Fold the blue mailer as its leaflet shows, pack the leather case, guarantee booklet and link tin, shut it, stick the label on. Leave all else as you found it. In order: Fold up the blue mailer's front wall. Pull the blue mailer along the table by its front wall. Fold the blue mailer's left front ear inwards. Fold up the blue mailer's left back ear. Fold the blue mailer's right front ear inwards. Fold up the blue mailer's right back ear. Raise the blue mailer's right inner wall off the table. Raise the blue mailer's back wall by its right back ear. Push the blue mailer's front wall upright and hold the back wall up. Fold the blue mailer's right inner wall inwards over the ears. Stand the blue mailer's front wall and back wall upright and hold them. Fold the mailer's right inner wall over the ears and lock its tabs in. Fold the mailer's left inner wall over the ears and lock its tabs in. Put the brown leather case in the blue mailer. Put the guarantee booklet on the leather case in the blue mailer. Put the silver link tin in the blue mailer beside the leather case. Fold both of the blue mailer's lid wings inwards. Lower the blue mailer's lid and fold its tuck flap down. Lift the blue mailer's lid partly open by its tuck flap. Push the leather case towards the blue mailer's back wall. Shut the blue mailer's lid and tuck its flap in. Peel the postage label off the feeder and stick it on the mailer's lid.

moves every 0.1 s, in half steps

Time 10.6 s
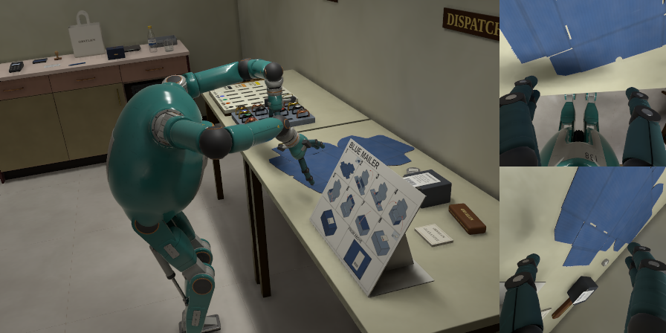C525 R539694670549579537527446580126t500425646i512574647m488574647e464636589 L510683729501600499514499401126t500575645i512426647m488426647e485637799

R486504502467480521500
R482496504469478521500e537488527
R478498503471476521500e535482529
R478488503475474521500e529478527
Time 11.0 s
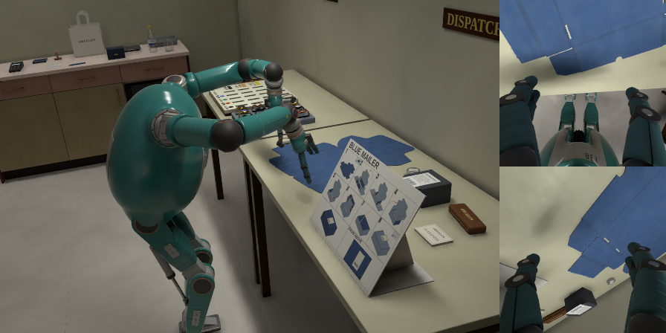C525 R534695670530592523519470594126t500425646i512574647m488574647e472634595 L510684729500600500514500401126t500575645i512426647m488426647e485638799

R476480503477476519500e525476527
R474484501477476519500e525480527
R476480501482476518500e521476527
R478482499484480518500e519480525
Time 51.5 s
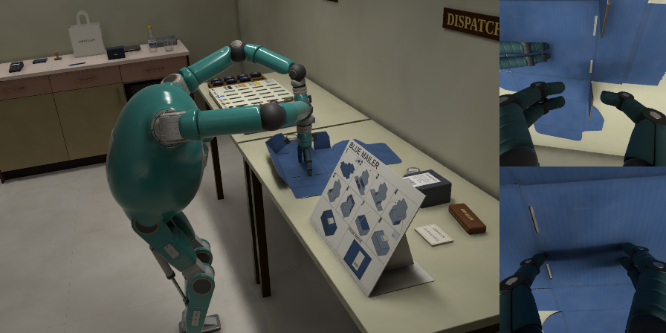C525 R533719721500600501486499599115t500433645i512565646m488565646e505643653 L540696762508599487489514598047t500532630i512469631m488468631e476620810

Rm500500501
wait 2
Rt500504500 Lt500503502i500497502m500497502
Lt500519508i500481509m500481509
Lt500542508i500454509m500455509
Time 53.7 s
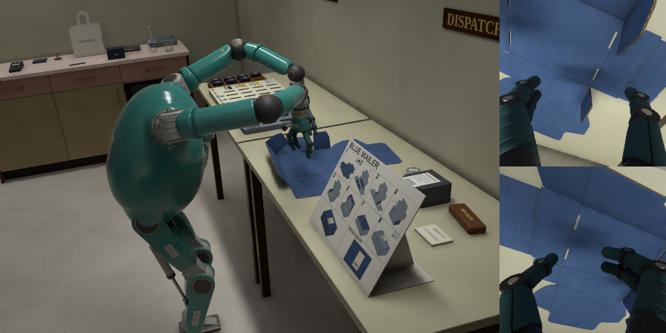C525 R528699710500600500443500582060t500456644i512532633m488533633e501632640 L538696757508599488454514588124t500572646i512431646m488430647e476617808

R479486471500450502500t500510488i500499497m500498497e489488468 L490502482498454508500t500495500i500505500m500505500
R477488469500448502500t500513490i500498499m500498499 L491500480498454508500t500498500i500504500m500505500
R473490469500448500500t500516496i500491497m500491497 L491498480498454508500t500497500
R467500465498448500500t500498500i500499500m500500499 L489502480498454510500t500497500i500501500
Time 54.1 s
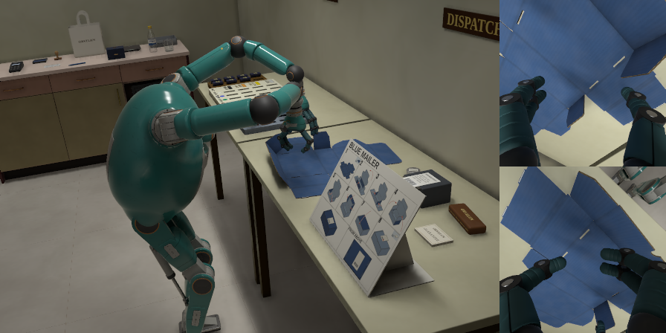C525 R523696704500600501416500554041t500471632i512529630m488530631e498630632 L536696753506599489426512566114t500568646i512437647m488436647e476614803

R463502463498448500500t500497497i500502500 L491500480498452508500t500497500
R457506461500448502500t500494498i500504501m500504501 L491500480500452508500t500494501i500506501m500506501
R453512459500448502500t500499498 L489502480500454508500t500499500i500500499m500500499e503488478
R449514457500448500500t500500499 L489500480498454508500t500494501i500505501m500505501e501486480
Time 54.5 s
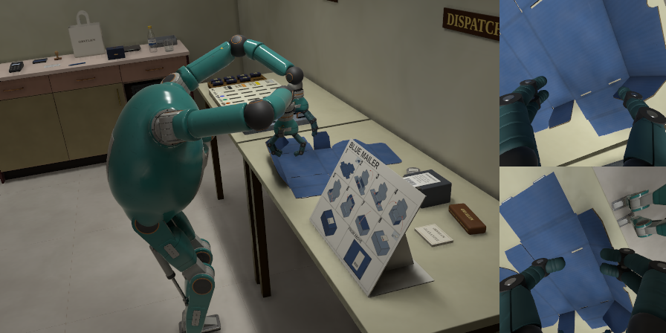C525 R514697695500600500402500518047t500467630i512531630m488531631e494631622 L534696749504599491407507536105t500562646i512440647m488440647e477612799

R455528459500452500500e477504459 L488500482498454508500t500502499i500497500m500497500e496488482
R471546465498458502500 L488500482498452508500t500502499e501486478
R495560478498470502500 L492506482498454508500m500497499
R518572488 L492524482498460506500
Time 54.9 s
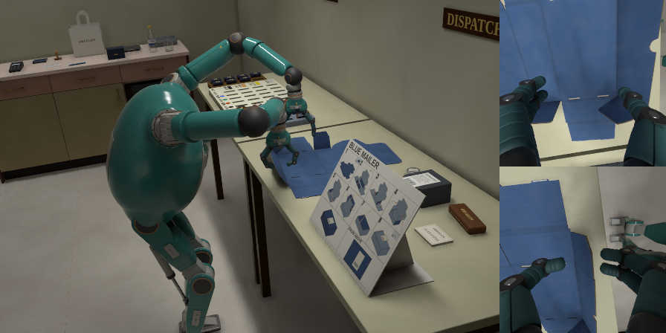C525 R508706688500600500401500487046t500468629i512531630m488531631e491634615 L531696745502599490400502501109t500564646i512437647m488438647e477609795

R532570499500498500500 L494538486500470504500
R532564503 L498548492500486502500
R524550503 L500548498
R516532500 L500534500
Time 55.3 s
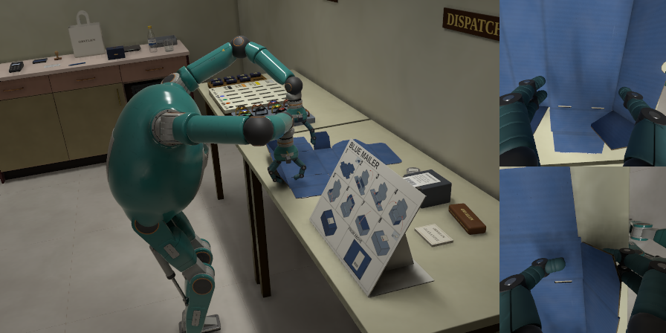C525 R514719688499600500401499486046t500468629i512531630m488531631e493642617 L531705743501599490401500488110t500564646i512437647m488437646e479613793

R508518500 L500518500
hold
hold
R500500500
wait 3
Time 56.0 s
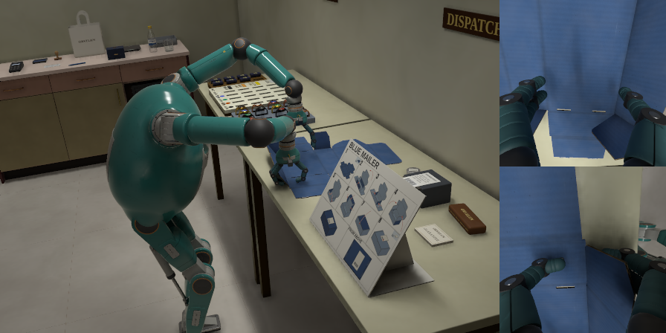C525 R515722688500600500401500486046t500468629i512531630m488531631e494643618 L531707743502599490401500488110t500564646i512437647m488437646e480614793

L496498500
hold
hold
hold
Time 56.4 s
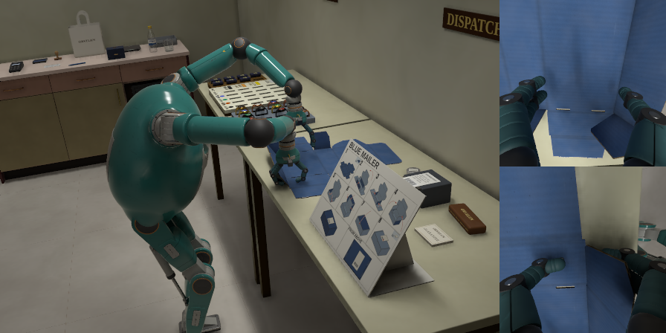C525 R515722688500600500401500486046t500468629i512531630m488531631e494643618 L530707743502599490401501488110t500564646i512437647m488437646e480614793

L498544498e510520492
L498580496500500502500e520542485
L498574496e518540486
R506498500 L500544498e510526494
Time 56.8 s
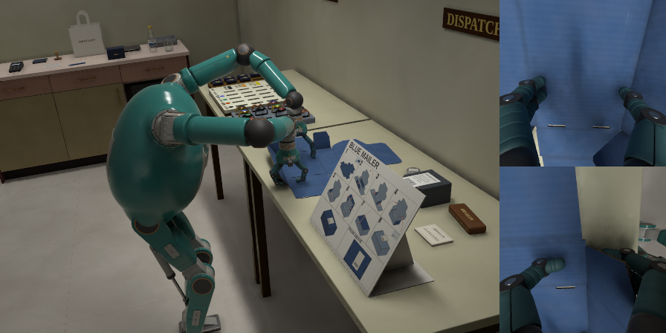C525 R515722688500600500401500486046t500468629i512531630m488531631e494643618 L530719742501599490401500488109t500564646i512437647m488438646e483620790

R530484499498498500500 L500520500e504512498
R558474499 L498518502e504512500
R570472514500500500500 Le504510500
R567472532504500500500m500498499 Lm500499501
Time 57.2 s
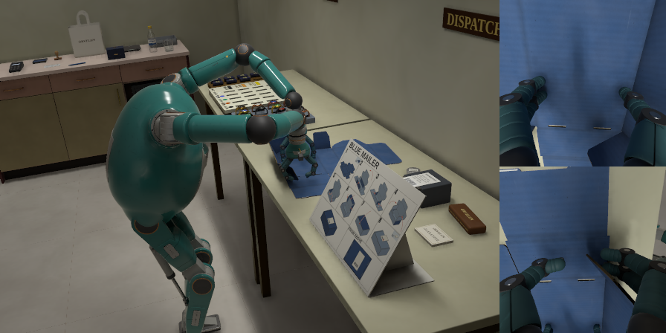C525 R527717690499600500401500486047t500468629i512531630m488533631e496642621 L530719742502599490401501488110t500564645i512437647m488438646e483620790

R553474551508500500500e521494545
R536480565514500500500m500497499
R516488574516500500500m500497499 Lm500499501
R498496576516500500500 Lm500499501
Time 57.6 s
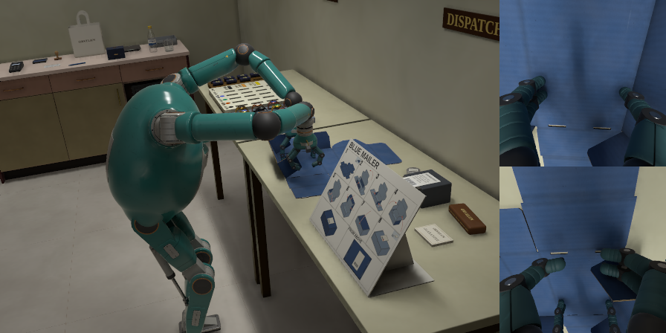C525 R532713705499599510401500485046t500468629i512531630m488531630e500642631 L530719742503599490401501488110t500564645i512437647m488438646e483620790

R478506571514500500500
R464516561512500502500
R461522543e504508512 Lm500498501
R467520523 Lt500499501
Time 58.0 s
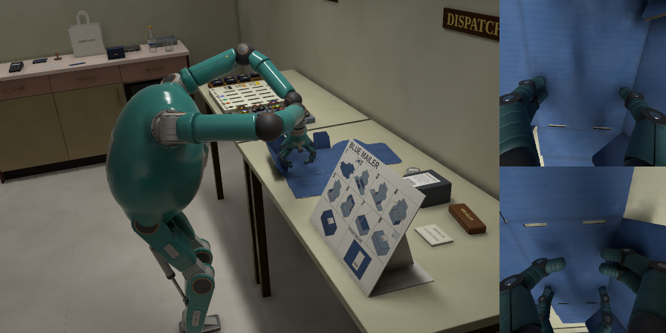C525 R524716716497599516401500485045t500468629i512531630m488530630e502645635 L530719742503599490401502488110t500564645i512437647m488438647e483620790

R482512512
R498504502m500501501
R524488491
R547476479500502500500
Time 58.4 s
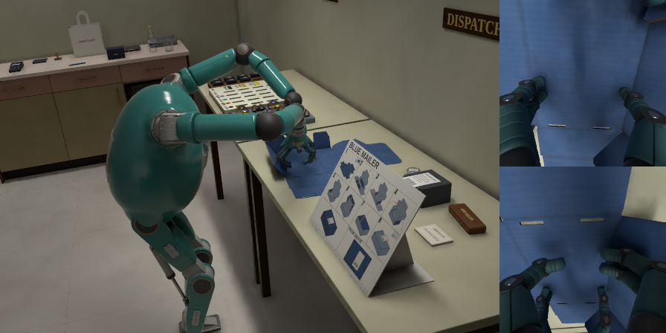C525 R526715716497599517401500485046t500468629i512531630m488530631e502645636 L530719742503599490401502488110t500564646i512437647m488438647e483619790

R551472469496504500500m500501500 Lm500497500
R549474465492508500500m500501500
R549476471492526498500
R551474479494546498500
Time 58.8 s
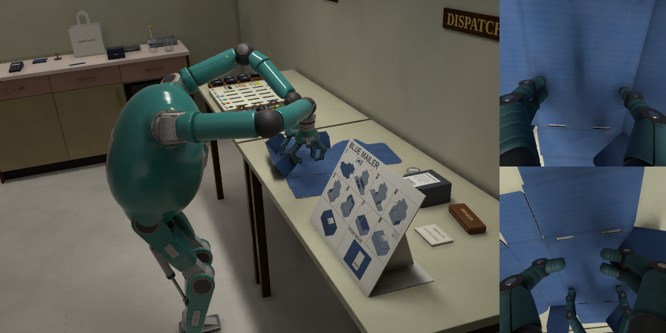C525 R536710709500599512400500499046t500468629i512531630m488531631e501643635 L530719742503599490401502488110t500564646i512437647m488438647e483619790

R550472485496560500500e502476514
R548474489496564500500
R546480489496564500500
R546490483498566502500
